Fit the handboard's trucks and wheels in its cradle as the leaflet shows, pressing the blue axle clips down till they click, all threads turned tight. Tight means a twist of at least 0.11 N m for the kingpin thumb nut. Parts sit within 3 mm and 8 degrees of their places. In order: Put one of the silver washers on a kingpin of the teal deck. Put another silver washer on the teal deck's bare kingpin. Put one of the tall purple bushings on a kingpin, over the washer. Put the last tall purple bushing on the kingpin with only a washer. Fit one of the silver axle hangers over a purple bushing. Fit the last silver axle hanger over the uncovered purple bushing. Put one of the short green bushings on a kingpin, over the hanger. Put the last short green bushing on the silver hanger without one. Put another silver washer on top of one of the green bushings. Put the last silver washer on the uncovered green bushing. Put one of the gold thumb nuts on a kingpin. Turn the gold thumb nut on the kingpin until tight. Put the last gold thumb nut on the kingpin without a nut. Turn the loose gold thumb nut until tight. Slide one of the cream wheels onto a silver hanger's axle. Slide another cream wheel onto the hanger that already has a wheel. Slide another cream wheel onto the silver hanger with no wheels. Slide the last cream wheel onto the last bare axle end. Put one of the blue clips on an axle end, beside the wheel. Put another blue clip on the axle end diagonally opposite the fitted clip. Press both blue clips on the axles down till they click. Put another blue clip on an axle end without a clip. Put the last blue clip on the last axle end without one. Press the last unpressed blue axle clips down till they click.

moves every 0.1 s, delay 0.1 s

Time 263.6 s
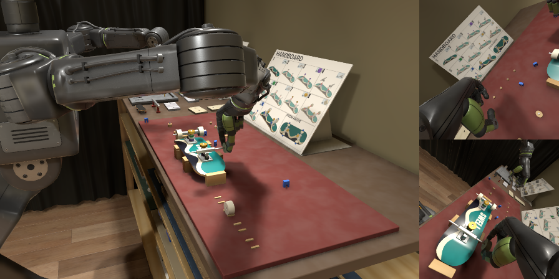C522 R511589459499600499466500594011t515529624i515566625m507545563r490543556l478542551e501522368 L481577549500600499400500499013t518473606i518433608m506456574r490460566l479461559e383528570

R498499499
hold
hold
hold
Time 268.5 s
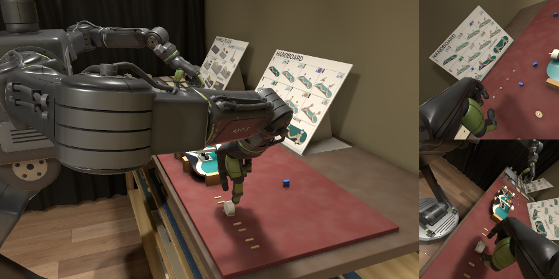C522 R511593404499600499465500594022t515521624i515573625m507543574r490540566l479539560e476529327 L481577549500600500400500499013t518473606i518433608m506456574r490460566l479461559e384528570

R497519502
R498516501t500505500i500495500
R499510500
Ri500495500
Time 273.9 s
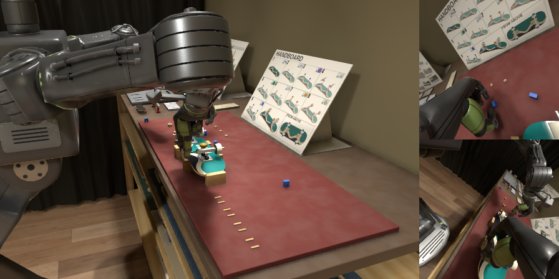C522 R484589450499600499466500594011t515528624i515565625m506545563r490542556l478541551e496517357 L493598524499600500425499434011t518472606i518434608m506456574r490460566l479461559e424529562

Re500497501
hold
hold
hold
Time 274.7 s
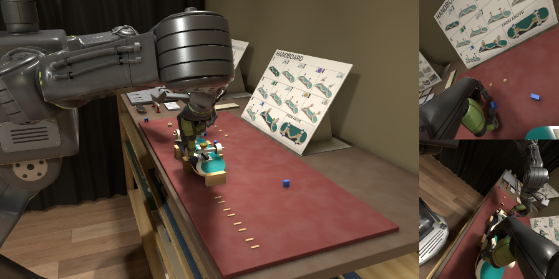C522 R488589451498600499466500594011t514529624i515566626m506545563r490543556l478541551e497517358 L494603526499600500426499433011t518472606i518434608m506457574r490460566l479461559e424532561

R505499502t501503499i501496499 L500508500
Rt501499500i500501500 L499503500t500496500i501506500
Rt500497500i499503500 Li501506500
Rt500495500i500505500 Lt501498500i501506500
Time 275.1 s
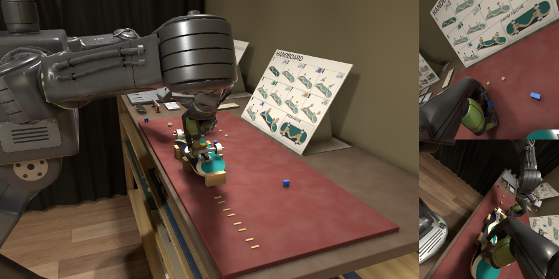C522 R490589452499600499466500594014t515527624i515568626m506545563r490543556l478541551e497517359 L494605526499600500426499433004t517468607i518441609m506457574r490460566l479461559e425533561

Rt500494500i500505499m500500502r500498503l500500503 Lt500502499i500501499
Rt500497500i500503499m500498507r500499503l500499503 Lt500499498i500502497m500500499r500500499l500499499
Ri500501500m500499509r500498507l501498506 Lt500496497i500504496m500500497r500500497l501499498
Rm500499507r500500504 Lt501494498l501499497
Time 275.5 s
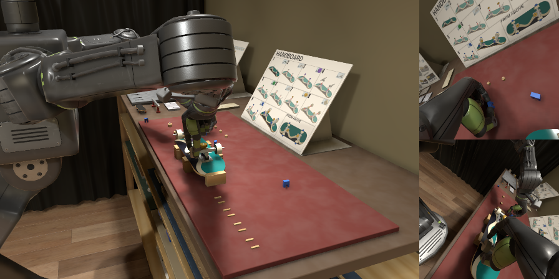C522 R490589452499600499466500594020t515522624i515572625m506543569r490541560l478540555e497517359 L494605526499600500426499433003t518468606i518442607m507456573r490460565l479461558e425533561

Rm500501504r500500504l500500503 Li501505498m500500497r500500497
Ri500499500m500500502r500500502l500500502 Lt500495498i501507497m500500497r500500497l500500498
R499498499m500500502r500500502l500500502 L499498499m500500497r500500497l500500498
R499491499m500500501 L499493499i501508497m500500497r500500497l500500498
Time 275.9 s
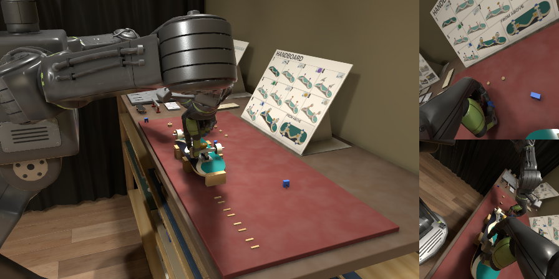C522 R490589452499600499466500594020t515522624i515572626m506543573r490541564l478539559e497517359 L494605526499600500426499433002t518467606i518442608m507456569r490460561l479460555e425533561

R499482499r500499501 L499487499
R500473499r500499501e495488496 L499484498500504500500m500500497r500499497l500499498
R502470496500502499500 L499484494500510500500
R509477490500508499500 L500485488500520500500m500500497l500499498e491490504
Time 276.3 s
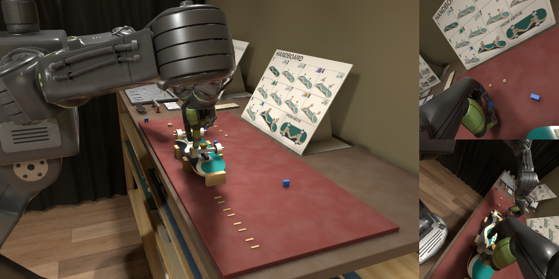C522 R491577451499600500469500595020t515522624i515572626m506543574r490540566l478539559e495513356 L494598524499600500419499441002t518467607i518442609m507456565r490459558l479459553e423530562

R516489483500514500500 L501486483500529500500m500499498r499499499l500499498e487490506
R523496475500519500500 L501486480500535500500e487492505
R528498469500523500500 L500485478500538500500e487492505
R530498468500525500500 L500484478499538500500m500499499r500499499
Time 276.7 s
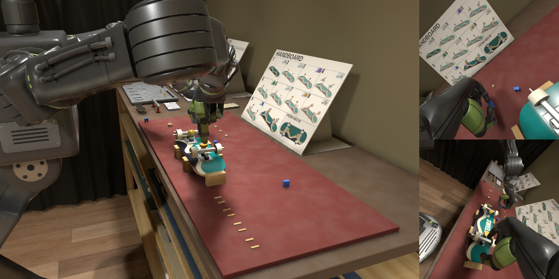C522 R500576441499600500494500600020t515522624i515572626m506543574r490540566l478539559e488512345 L495593516499600500402499482003t518467607i518442609m507455564r490458557l478458551e418526564

R530498468500525500500 L500485479499538500500
R530497469500525500500 L501485480499538500500
R531498468499525500500e484512478 L501484479499539499500
R531498468499525500500 L501484479499539499500
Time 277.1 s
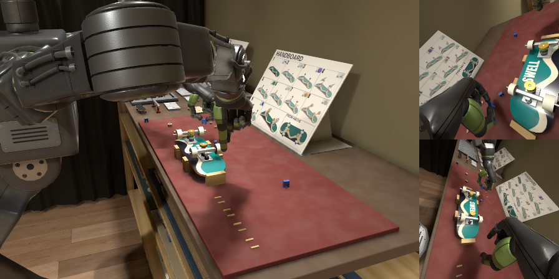C522 R515576426498600500535501594020t515522624i515572626m506543574r490540566l478539559e481516335 L496586506500600500410500545003t518467607i518442609m507455563r490458556l478458551e416523564

R531498468499525499500 L501485479500538500500
R530497469499524499500e490511488 L501485479500538500500
R529498470500524499500 L501486480499537500500
R526498473500522500500 L500491482499533500500
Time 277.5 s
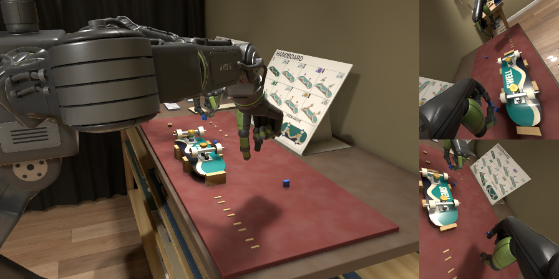C522 R529575413499600500566500575020t515522624i515572626m506543574r490540566l478539559e476520328 L497580497500600499446501584003t518467607i518442609m507455563r490458556l478458551e423525561

R521499478499517500500 L499499485500527500500
R512503487499511499500 L499507492500516500500
R505507494499506499500 L499512497500507500500
R501505498 L499508500
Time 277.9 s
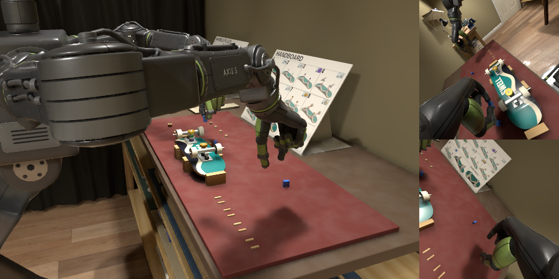C522 R534577407499600500576501565020t515522624i515572626m506543574r490540566l478539559e475522327 L498583494500600500465500594003t518467607i518442609m507455563r490458556l478458551e429529558

hold
L499499501
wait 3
R498498502
L498500501
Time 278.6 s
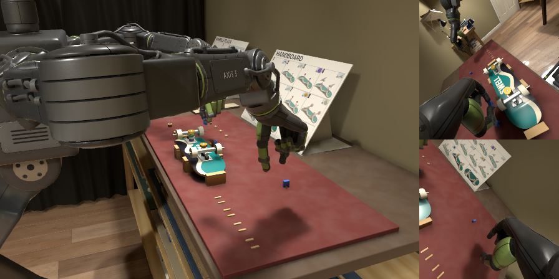C522 R534577407499600499576501564020t515522624i515572626m506543574r490540566l478539559e475522327 L498583494500600500465500594003t518467607i518442609m507455563r490458556l478458551e430530558

hold
L499499501t499495497i502508495r500499499
hold
hold
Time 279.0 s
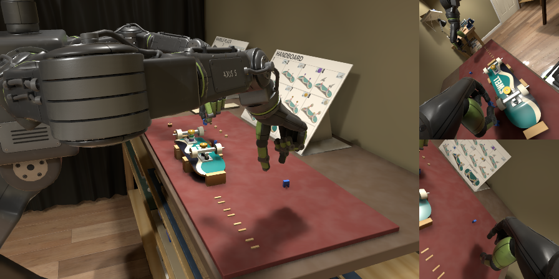C522 R534577407499600499576501564020t515522624i515572626m506543574r490540566l478539559e475522327 L498584494500600500465500594003t518467607i519442609m507455563r490457556l478458551e429530558

hold
hold
hold
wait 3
L498505500500499500500e500500500
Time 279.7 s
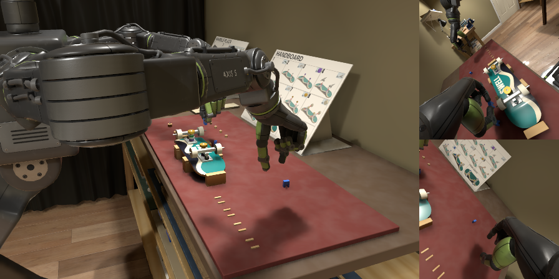C522 R534577407499600499576501564020t515522624i515572626m506543574r490540566l478539559e475522327 L498584494500600500465500594003t517467607i519442609m507455563r490457556l478458551e429530558

L497511500500497500500e500501500
L497512500
L497509500
L497505500499499500500
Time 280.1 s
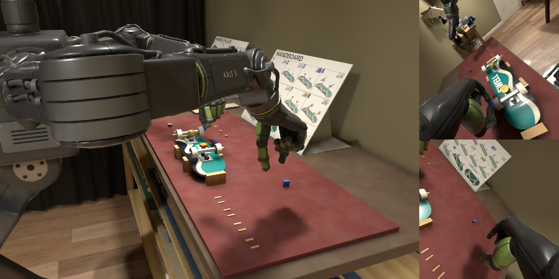C522 R534577407499600499576501564020t515522624i515572626m506543574r490540566l478539559e475522327 L497589494500600500462500593003t517467607i519442609m507455563r490457556l478458551e429531559

hold
hold
hold
Rt500499500i499501500
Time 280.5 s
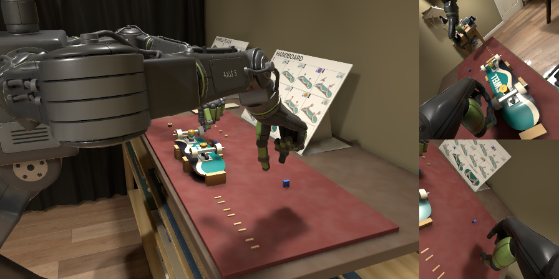C522 R534577407499600499576501564020t515522624i515572626m506543574r490540566l478539559e475522327 L497589494500600499461501592003t517467607i519442609m507455563r490457556l478458551e429531559

Rt500492501i499510501
Rt500480501i499520501
Rt501474500i500527499
Rt501476498i501523497
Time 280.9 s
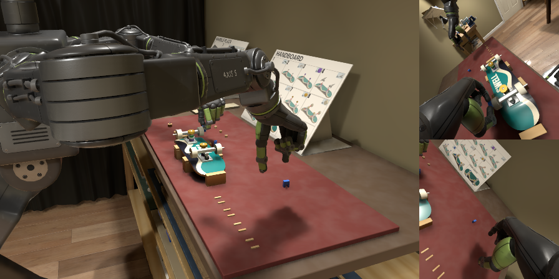C522 R534577407499600499576501564055t515500625i514597626m506543574r490540566l478539559e475522327 L497589494500600499461501592003t517467607i519442609m507455563r490457556l478458551e429531559

Rt500484497
hold
Rt500496499
hold
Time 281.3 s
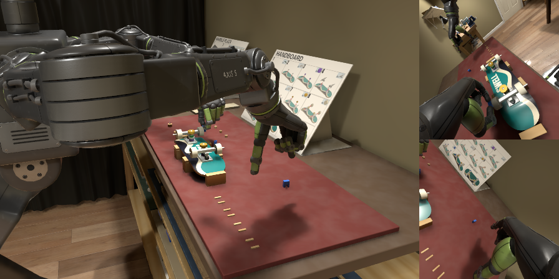C522 R534577407499600499576501564071t515488623i515605624m506543574r490540566l478539559e475522327 L497589494500600499461501592003t517467607i519442609m507455563r490457556l478458551e429531559

hold
hold
hold
Rt500516501i500489501 L499501500
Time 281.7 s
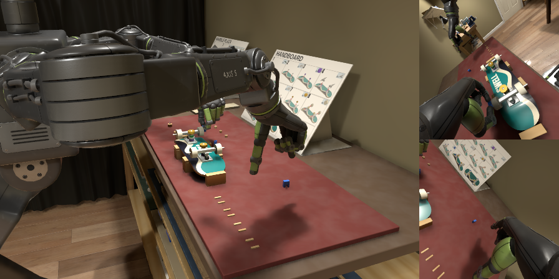C522 R534577407499600499576501564071t515488623i515605624m506543574r490540566l478539559e475522327 L497589494500600499461501592003t517467607i519442609m507455563r490457556l478458551e429531559

Rt500517500 L499502500t500497498i501506496
Rt500515497i500487499 Lt500499500i500502499
Rt500510492i500487489 Lt500501500i500499500
Rt501511484i501486483 Lt500504501i500497500
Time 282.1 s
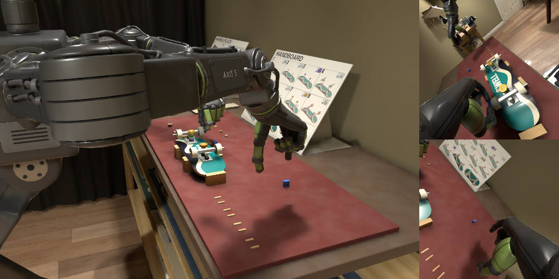C522 R534577407499600499576501564039t515509618i515583619m506543574r490540566l478539559e475522327 L497590494500600499461501592004t517467607i519441609m507455563r490457556l478458551e429531559

Rt501510486i501489485 Lt500506501i500495500
Rt501511491i501490493 Lt500506500i499492499m500501505r500502504l500502504
Rt501510497i501490499 Lt500501499i499495499m500502507l500501503
Rt501510499i501495500 Lm500502507r500502507l501502506
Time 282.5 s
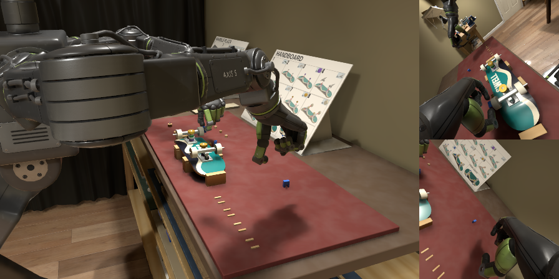C522 R534577407499600499576501564019t517523607i517570608m506543574r490540566l478539559e475522327 L497590494500600499461501592012t517473607i518434608m507456568r490459559l478460554e429532559

Ri501495500 Li499500500m500500506
Rt499496500i500498499 Lm500500504r500500504l500500503
Rt499497499i500496498m500500498r500500498l500500498 Lm500500503r500500502l500500502
Rt500501500i500498500m500500501r500500501l501500500 Lr500500502l500500502
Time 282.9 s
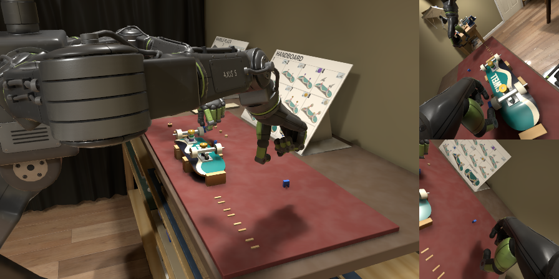C522 R534577407499600499576501564017t517523606i517567607m506543573r490540565l478539559e475522327 L497590494500600499461501592011t517472606i517434608m507457573r490459564l478461558e429532559

Rt501503500m500500501r500500501 L499498500t500501500r500500502
Rt501504500l500500501 L499491500
R499499502t500501499i500498499 L498483501
R496500509500498500500t500502500i499500500 L497482505500497499500
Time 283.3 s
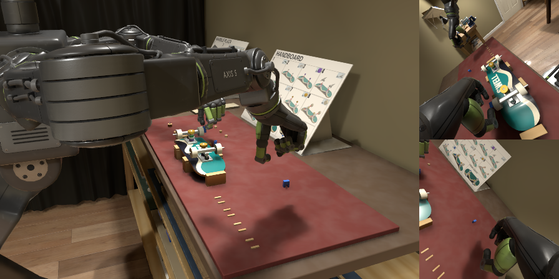C522 R534577408499600499576501564012t517527606i517566608m506543574r490540566l479539559e475522328 L497586494500600499461501592012t517472606i517434608m507457574r490459566l478461559e429530559

R493501518500495500500i500498499m500500499r500500499 L496484511500494500500
R488502533500492500500i500501500m500501500r499500500e517489517 L493488523500487500500e479490510
R485504546500489500500r499500500e523485526 L490492533500480500500e469490515
R483505553500487500500m500500501r500500501e527486533 L488493541500476500500e462492516
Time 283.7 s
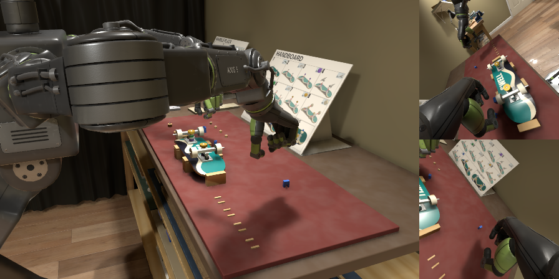C522 R529579424499600499567501575011t517528606i518566607m506544574r489540566l478539559e482518335 L494581505500600499441501581012t517472606i517434608m507457574r490459566l478461559e419526563

R482506554500486500500e527490536 L487493543500474500500
R482505554501486500500e526492539 L488492542500473500500
R482506553501487500500e524493541 L488492542500474500500
R482506554501486500500e523496545 L488492542501474500500
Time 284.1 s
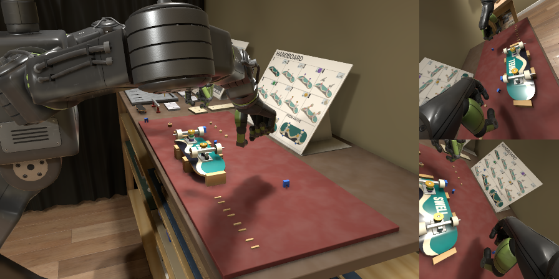C522 R521582447499600499550501587011t517528606i518566607m506543575r490540567l478539559e493513352 L488578524500600499414501552012t517472606i517434608m507457574r490459566l478461559e402525569

R483505553501486500500e520498545 L487492542501473500500
R483505553501487500500 L487492542500473500500
R483505553500487500500 L488492541500474501500
R483506553500486499500 L490493536500477501500
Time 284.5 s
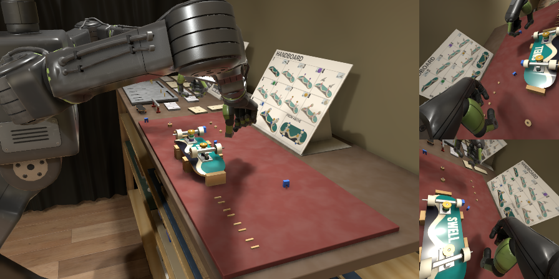C522 R515584468498600499534502594011t517528606i518566607m506543575r490540567l478539559e501514372 L483576540500600499402500519012t517472606i517434608m507457574r490459566l478461559e388526570

R483506553501486499500e509508550 L492495530501481500500
R483506552501487500500e505508549 L494500519501488500500
R484507549501487500500e503514547 L497505508501494500500
R486516540501489500500e502521540 L498505502
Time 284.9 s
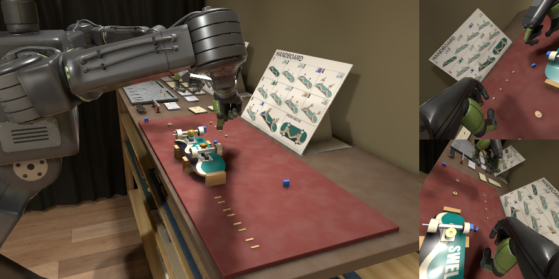C522 R506589493499600499511501599011t517528606i518566607m506543575r490540567l478539559e503518394 L481576549500600499400500499012t517472606i517434608m507457574r490459566l478461559e383527570

R490525529501492500500e500521531
R495525515e500520520 L500499498500500500500
R498518504501499499500e500512510
R499508499e500505503
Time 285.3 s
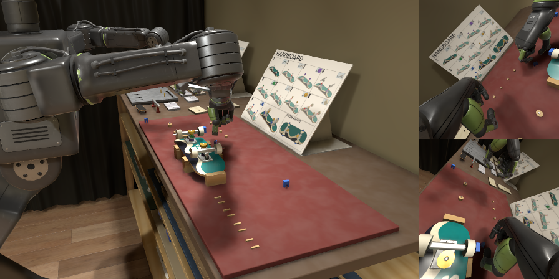C522 R505598500499600499506501600011t517528606i518566607m506543575r490540567l478539559e503526403 L481577549500600499400500499012t517472606i517434608m507457574r490459566l478461559e383527570

R499502498
hold
L499499499
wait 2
R499499498
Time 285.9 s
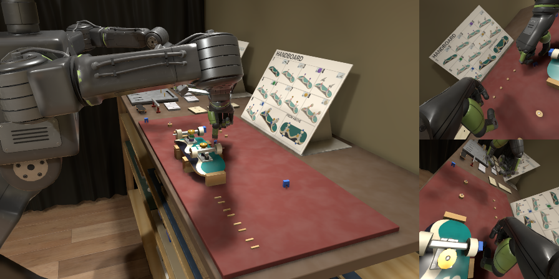C522 R504599500499600500506500600011t517528606i518566607m506543575r490540567l478539559e503526403 L481577549500600499400500499012t517472606i517434608m507457574r490459566l478461559e383528570

R500499497 L500498497
R500499497
hold
L499499498
hold
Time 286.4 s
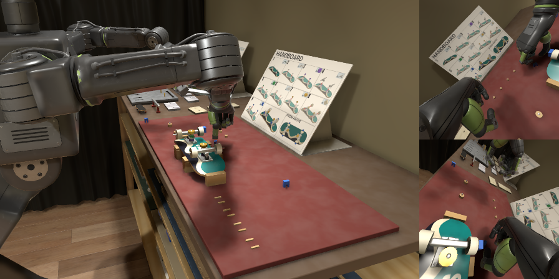C522 R505599499499600500506500600011t517528606i518566607m506543575r490540567l478539559e503526403 L481577549500600499400500499012t517472606i517434608m507457574r490459566l478461559e384527570

L499499499
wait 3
R499501500500504500500
R499504502500508500500
R499507503500511500500
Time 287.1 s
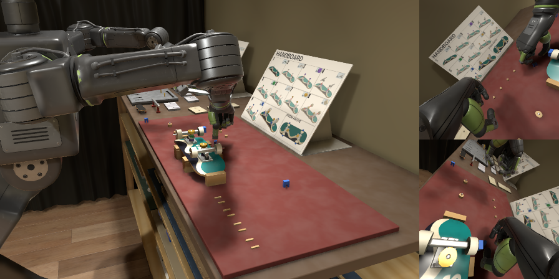C522 R505599499499600500510500599011t517528606i518566607m506543575r490540567l478539559e503525404 L481577549500600499400500499012t517472606i517434608m507457574r490459566l478461559e384527570

R500508504500511500500
R500510502500508500500
R499510500t500505500i500496500
R499507498
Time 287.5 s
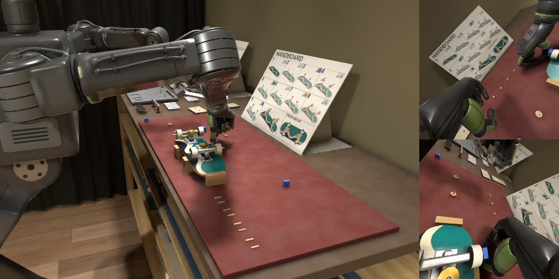C522 R505604501499600499523501597010t517529606i517566607m506543575r490540567l478539559e502525407 L481577549500600499400500499012t517472606i517434608m507457574r490459566l478461559e384527570

R500503498i500495500
Ri500495500
hold
Rt500501500i500495500
